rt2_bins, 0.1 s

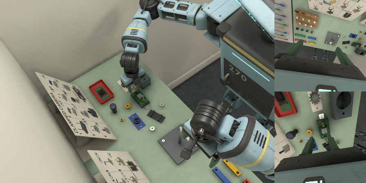R 417 -383 121, 1 0 -100, -100 0 -1, 44. L 485 116 406, 0 0 -100, 0 -100 0, 110. Base. Camera 761 294 1208, -26 -50 -83, -81 58 -9

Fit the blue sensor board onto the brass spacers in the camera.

0 138 142 125 128 128 128 153 128 128 128 128 128 128 0 128 128 128
